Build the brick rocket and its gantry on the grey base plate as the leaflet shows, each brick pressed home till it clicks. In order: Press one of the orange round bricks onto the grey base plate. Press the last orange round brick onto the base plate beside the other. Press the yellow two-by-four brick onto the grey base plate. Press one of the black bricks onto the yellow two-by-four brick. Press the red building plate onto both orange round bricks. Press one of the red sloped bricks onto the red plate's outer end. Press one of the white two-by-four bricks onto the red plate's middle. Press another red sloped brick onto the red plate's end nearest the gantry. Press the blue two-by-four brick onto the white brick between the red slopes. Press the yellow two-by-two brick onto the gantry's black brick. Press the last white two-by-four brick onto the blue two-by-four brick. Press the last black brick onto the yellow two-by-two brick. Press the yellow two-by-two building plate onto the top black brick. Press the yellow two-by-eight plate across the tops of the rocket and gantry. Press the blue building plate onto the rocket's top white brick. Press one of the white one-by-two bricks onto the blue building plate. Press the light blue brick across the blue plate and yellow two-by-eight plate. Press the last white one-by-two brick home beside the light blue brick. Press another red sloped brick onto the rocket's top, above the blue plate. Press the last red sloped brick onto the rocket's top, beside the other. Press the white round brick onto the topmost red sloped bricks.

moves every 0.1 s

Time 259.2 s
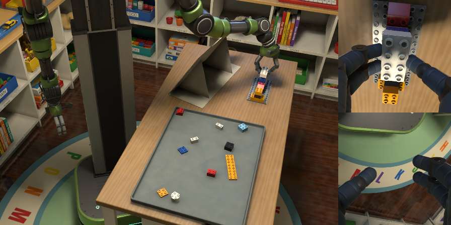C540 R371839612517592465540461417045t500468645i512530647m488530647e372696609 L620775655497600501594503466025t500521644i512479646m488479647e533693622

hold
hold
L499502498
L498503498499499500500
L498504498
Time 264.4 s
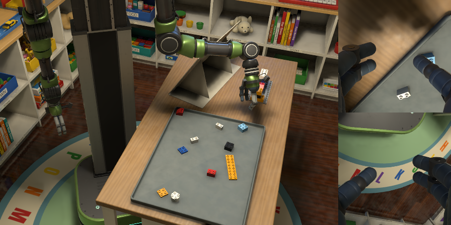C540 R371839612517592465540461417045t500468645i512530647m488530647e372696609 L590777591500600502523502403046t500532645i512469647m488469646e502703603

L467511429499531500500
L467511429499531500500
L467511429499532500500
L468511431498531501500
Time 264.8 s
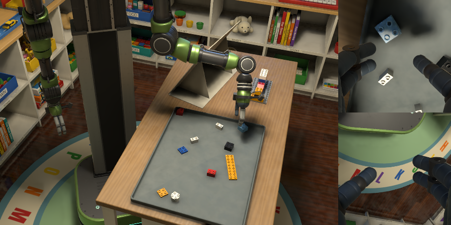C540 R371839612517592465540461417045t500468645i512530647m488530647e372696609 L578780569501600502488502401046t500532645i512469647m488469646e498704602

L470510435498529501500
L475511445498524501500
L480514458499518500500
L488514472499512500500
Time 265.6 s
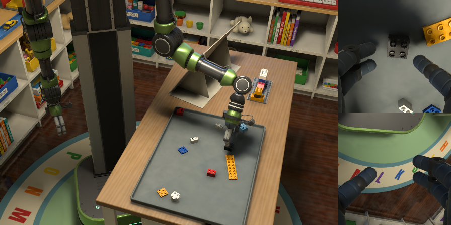C540 R371839612517592465540461417045t500468645i512530647m488530647e372696609 L567785547500600500456500410046t500532645i512469647m488469646e502703599

hold
L500506498
L500511497500501500500
L499516496
L500518497
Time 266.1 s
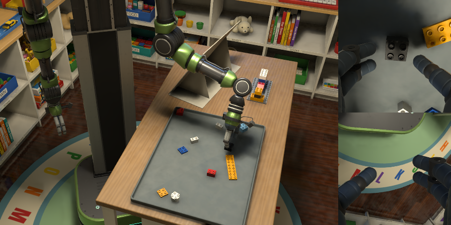C540 R371839612517592465540461417045t500468645i512530647m488530647e372696609 L567788546500600500455500411046t500532645i512469647m488469646e503703598

L500518498
L499516499t500496500i500505499m500504500
L499512500t500488500i500512499m500511500
Li500512500m500511500
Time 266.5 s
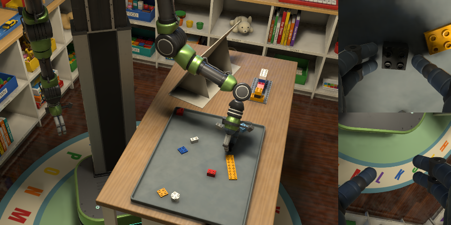C540 R371839612517592465540461417045t500468645i512530647m488530647e372696609 L567793546500600500455500411038t500528645i512473646m488473646e505703597

L500504500t500488500i500511500m500511500
Lt500499500i500499500m500501500
Lt500489496i500507497m500507497
Lt500479490i500516494m500516494
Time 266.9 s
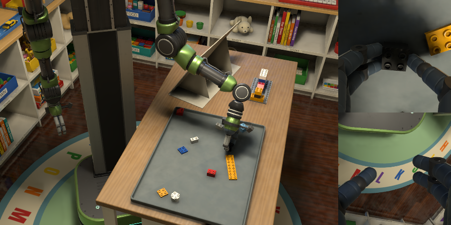C540 R371839612517592465540461417045t500468645i512530647m488530647e372696609 L567794546500600500455500411028t500523646i512478647m488478647e505703597

Lt500472486i500522491m500522491
L500500500i500522491
L500491500i500524491m500523491
L500481501500499500500
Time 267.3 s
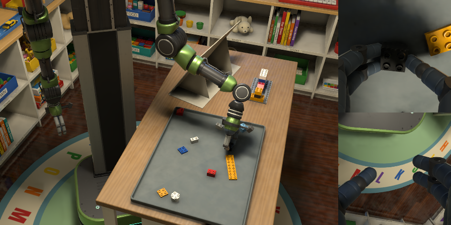C540 R371839612517592465540461417045t500468645i512530647m488530647e372696609 L567793546500600500455500411025t500520644i512478646m488478646e505703597

L502475505500497500500
L505475513500493500500
L512480526500485500500
L519486539500477500500
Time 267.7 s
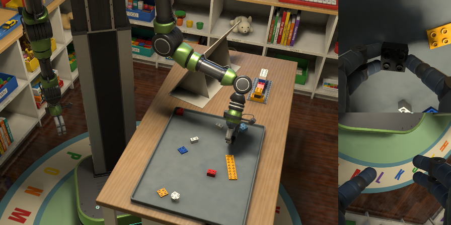C540 R371839612517592465540461417045t500468645i512530647m488530647e372696609 L569785549500600500461500408025t500520644i512478646m488478646e501703599

L525490552500470500500
L529492560501466500500
L531492564501463500500
L532492565502462500500
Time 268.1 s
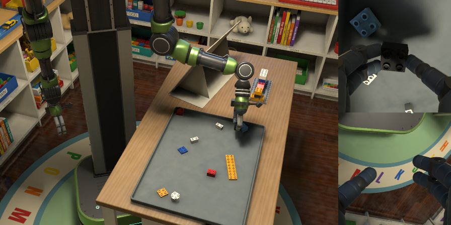C540 R371839612517592465540461417045t500468645i512530647m488530647e372696609 L578782566500600500496500400025t500520644i512478646m488478646e498704601

L532492566502462500500
L532491566502462500500
L532491567502461500500
L532492567502461500500t500477490m500522491
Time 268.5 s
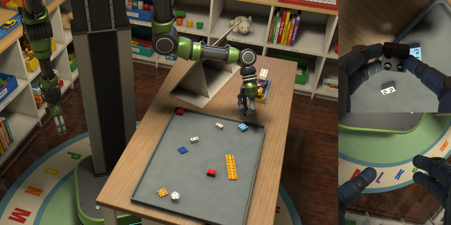C540 R371839612517592465540461417045t500468645i512530647m488530647e372696609 L589778587499600501538501407022t500519643i512479646m488479646e499703602

L533492567502461500500
L533492566501462500500
L532492566501462500500
L532492564501463500500
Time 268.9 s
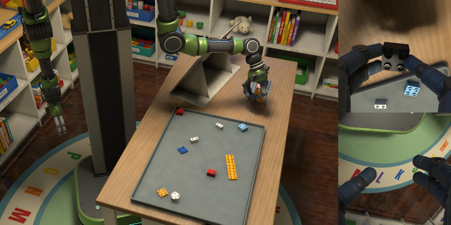C540 R371839612517592465540461417045t500468645i512530647m488530647e372696609 L600776608498600501573502432023t500519644i512479646m488479646e506703604

L528493557502467500500
L524496549502472500500
L518503536501479500500
L512509524501486500500
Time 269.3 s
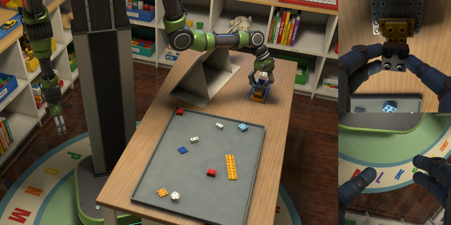C540 R371839612517592465540461417045t500468645i512530647m488530647e372696609 L609774625497600501591503459024t500520644i512479646m488479646e514702608

L506510512
hold
hold
hold
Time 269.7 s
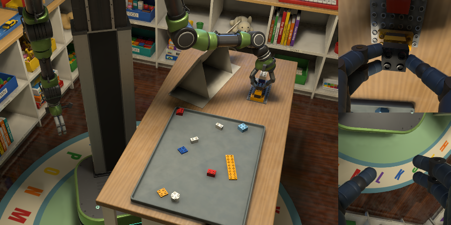C540 R371839612517592465540461417045t500468645i512530647m488530647e372696609 L611777628497600501594503465025t500521644i512479646m488479646e516701609

hold
hold
hold
L499500499
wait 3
L498502499502499499500
L498504499503499499500
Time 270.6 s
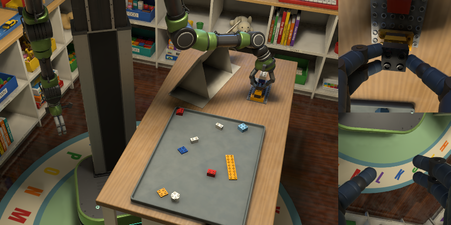C540 R371839612517592465540461417045t500468645i512530647m488530647e372696609 L610777628497600502594503466025t500521644i512479646m488479646e516701608

L498505499503499499500
L499505499
L499506499
L500506499i500524490
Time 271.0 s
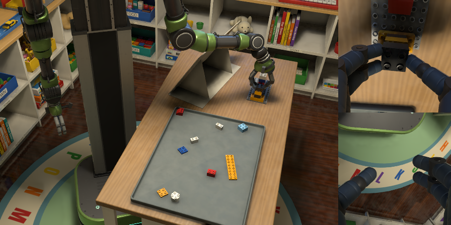C540 R371839612517592465540461417045t500468645i512530647m488530647e372696609 L610778628498600504594503466025t500521644i512479646m488479646e515701608

L500508500
L499511500
L499513500
L499515500500500500500
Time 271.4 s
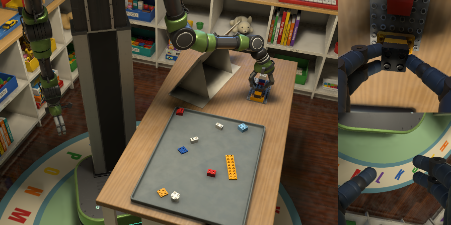C540 R370839612517592465540461417045t500468645i512530647m488530647e372696609 L610779628498600504594503466025t500521644i512479646m488478646e515701608

L499513499
Lt500473487i500522491m500522492
hold
hold
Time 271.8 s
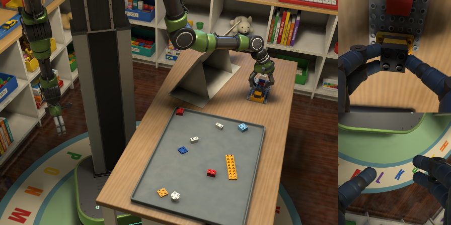C540 R370839612517592465540461417045t500468645i512530647m488530647e372696609 L610780628499600504594503466025t500520643i512478646m488478646e516701608

hold
hold
L498506500
L498501500t500480492i500518495m500518495
L498500500t500493498i500506499m500506499
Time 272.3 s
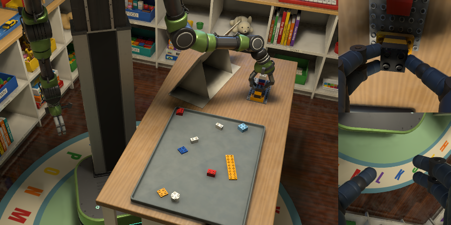C540 R370839612517592465540461417045t500468645i512530647m488530647e372696609 L610779628498600504594503466025t500520644i512478646m488478646e516701608

Lt500501500i500499500m500499500
Lt500502500i500498500m500498500
Lt500502500i500497500m500497500
Lt500502500i500497500m500497500
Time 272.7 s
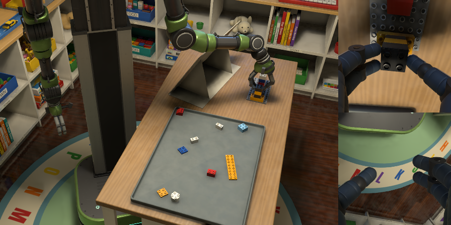C540 R371839612517592465540461417045t500468645i512530647m488530647e372696609 L610779628498600504594503466031t500523644i512475646m488475646e515701608

hold
hold
Lt500502500
Lt500503501i500499500m500499500
L500499499t500504501
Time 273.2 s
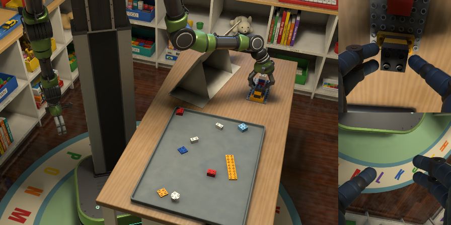C540 R371839612517592465540461417045t500468645i512530647m488530647e372696609 L610779628498600504594503466036t500526645i512473646m488473646e515701608

L499489499i500499500
L499480498i500499500m500499500
L498481498t500502500
hold
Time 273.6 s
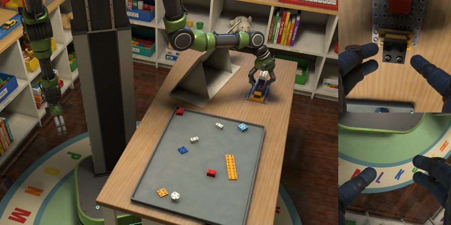C540 R371839612517592465540461417045t500468645i512530647m488530647e372696609 L610774628498600504594503466040t500529645i512472646m488472646e513702608

L499496499
hold
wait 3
Lt500502501i500497501m500497501
Lt500513504i500486504m500487504
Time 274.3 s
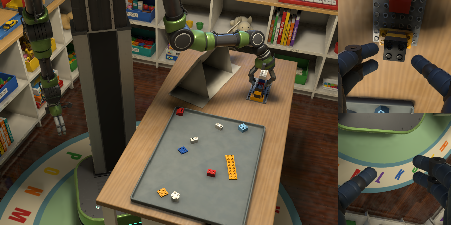C540 R371839612517592465540461417045t500468645i512530647m488530647e372696609 L610774628498600504594503466042t500530645i512471647m488471646e513702607

Lt500527504i500475503m500475503
Lt500536501i500463500m500463500
Lt500532497i500467497m500467497
Lt500520496
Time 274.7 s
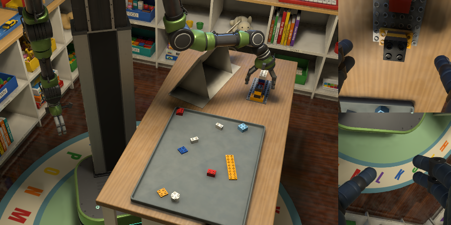C540 R371839612517592465540461417045t500468645i512530647m488530647e372696609 L610774628498600504594503466114t500566648i512435649m488435649e513702607

hold
hold
hold
L492498490500505500500t500492500i500508500m500508500
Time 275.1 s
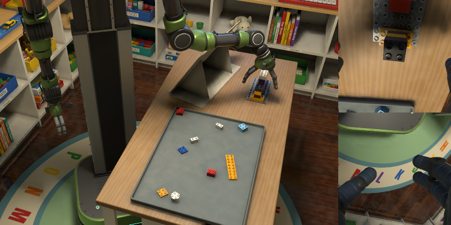C540 R371839612517592465540461417045t500468645i512530647m488530647e372696609 L610773628498600504594503466126t500575646i512427647m488427647e513702607

L483496478500510500500t500488500i500512500m500511500
L472498463500517500500t500489499i500510499m500511499
L464501452500522500500t500490499i500509499m500510499
L457504444499525500500t500489499i500510499m500511499
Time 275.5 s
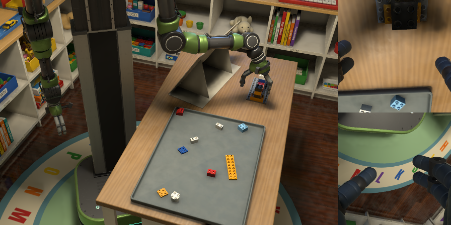C540 R371839612517592465540461417045t500468645i512530647m488530647e372696609 L601773616499600505586503449101t500560645i512441647m488442647e505703605

L454506440499527500500t500488500i500511500m500512500
L453507439499528500500t500488500i500512500m500513500
L453507438499528500500t500487495i500512497m500513495
L453507438499528500500t500488491i500512493m500512490
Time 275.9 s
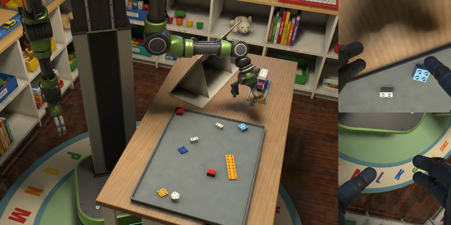C540 R371839612517592465540461417045t500468645i512530647m488530647e372696609 L585775597501600505566503425069t500543643i512457645m488459644e491703602

L453507438499528501500t500486485i500513486m500513485
L453508439499528501500t500488489i500512487m500510489
L453508439499528501500t500498499i500500499m500500499
L453508439499528501500t500493497i500504499m500504498
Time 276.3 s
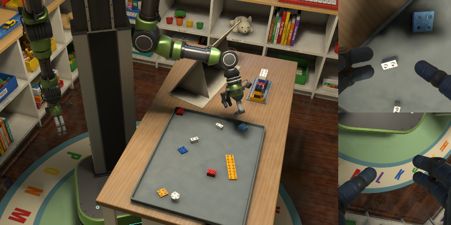C540 R371839612517592465540461417045t500468645i512530647m488530647e372696609 L570777577501600504540504408048t500533633i512467635m488468633e480702604

L453508438499528501500t500498498i500503497m500502498
L453508438498528501500t500499497i500503495
L453508438498528501500t500501499i500501497
L453508438498528501500i500501499
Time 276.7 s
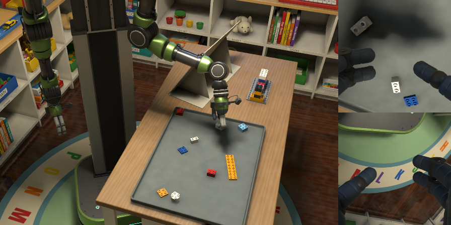C540 R371839612517592465540461417045t500468645i512530647m488530647e372696609 L554779558502600504510503401042t500530630i512471631m488471630e477701610

L453508438499528501500i500501500
L453508438499528501500
L453508438499528501500
L453508437499528502500
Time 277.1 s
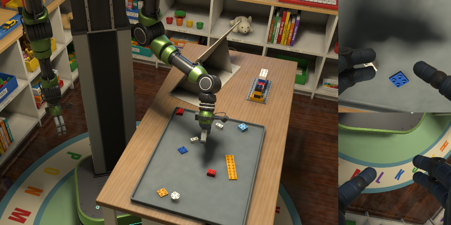C540 R371839612517592465540461417045t500468645i512530647m488530647e372696609 L538781539503600503478503402041t500530630i512471631m488471630e482702614

L453507437499528502500
L453507437499528502500
L453507437499528501500
L453507437499528501500
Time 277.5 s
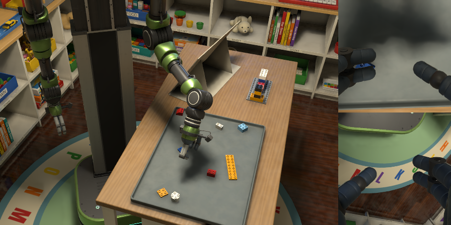C540 R371839612517592465540461417045t500468645i512530647m488530647e372696609 L523783519503600502449503414041t500530630i512471631m488471630e492703608

L453507437499528501500
L453507437500527502500
L454507437500527502500
L457506442500525501500
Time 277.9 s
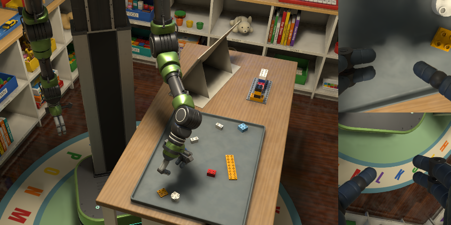C540 R371839612517592465540461417045t500468645i512530647m488530647e372696609 L507785500503600502425503433041t500530630i512471631m488471630e498703592

L462506448500523501500
L470509460499518501500
L479512472499513501500
L488511484
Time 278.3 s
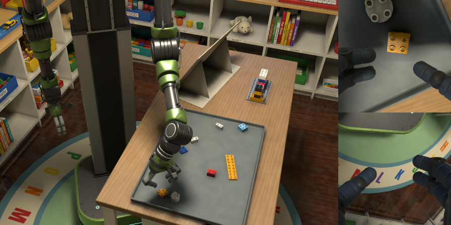C540 R371839611517592465540461417045t500468645i512530647m488530647e372696609 L498788488502600501414503449041t500530630i512471631m488471630e499700576

hold
hold
hold
hold
hold
